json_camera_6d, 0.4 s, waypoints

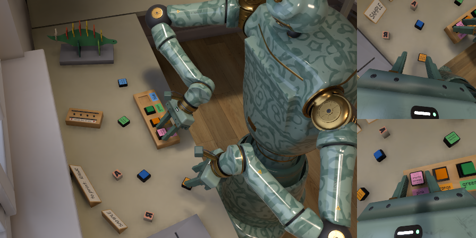R -55 43 1398, -62 67 40, -40 -71 58, 45. L 43 172 1205, -58 33 75, 42 -67 61, 49. Base. Camera 1147, 6 -64 -76
{"right": {"position": [-0.055, 0.043, 1.398], "rotation": [-0.676, -0.198, -0.710, -0.396, -0.715, 0.576], "gripper": 0.045}, "left": {"position": [0.043, 0.172, 1.205], "rotation": [-0.700, -0.670, -0.247, 0.422, -0.667, 0.614], "gripper": 0.049}, "base": [0.000, 0.000, 0.000]}

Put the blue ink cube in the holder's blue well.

{"right": {"position": [-0.054, 0.038, 1.392], "rotation": [-0.679, -0.196, -0.707, -0.396, -0.714, 0.577], "gripper": 0.045}, "left": {"position": [0.043, 0.172, 1.205], "rotation": [-0.699, -0.669, -0.252, 0.416, -0.668, 0.617], "gripper": 0.049}, "base": [0.000, 0.000, 0.000]}
